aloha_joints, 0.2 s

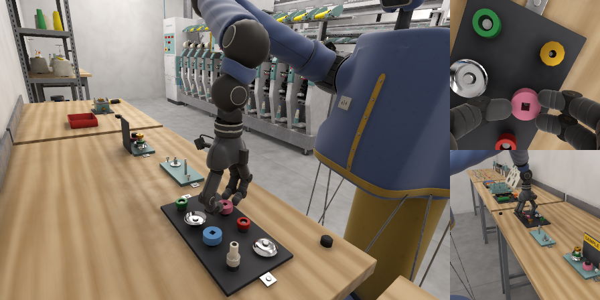R joints 114 3 -109 105 -67 19 -29, 628 176 32, -1 0 -100, -76 -65 0, 28, tips 0 -26 158, 15 24 160, -15 24 160. Torso joints 568. Camera 770 657 365, -25 -90 -36, -97 25 5
[1.995, 0.057, -1.899, 1.840, -1.168, 0.330, -0.501, 0.18, 0.000, -0.026, 0.158, 0.015, 0.024, 0.160, -0.015, 0.024, 0.160, 0.568]

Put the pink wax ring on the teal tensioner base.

[2.000, 0.059, -1.895, 1.841, -1.171, 0.337, -0.502, 0.08, 0.000, -0.009, 0.150, 0.015, 0.009, 0.154, -0.015, 0.010, 0.154, 0.568]
